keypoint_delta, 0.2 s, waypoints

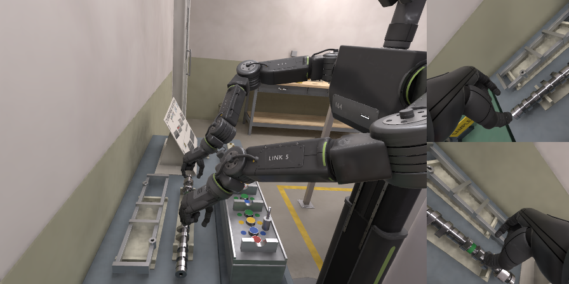R -39 465 762, 1 100 6, -100 1 -5, 21, tips 13 16 104, 13 63 105, 5 37 61, -8 34 55, -18 33 49. L -12 429 482, 1 100 0, 100 -1 1, 21, tips 13 -15 104, 13 -63 105, 5 -36 62, -8 -34 56, -18 -33 50. Base. Camera 1454, 3 40 92, 100 -8 0

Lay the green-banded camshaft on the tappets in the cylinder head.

R491536493492500512501499513t500498500i500501500m500500501r500500501l500500501 L479562522501500500492499496t500501500i499498500m500500501r501500500l501500500 B500500500
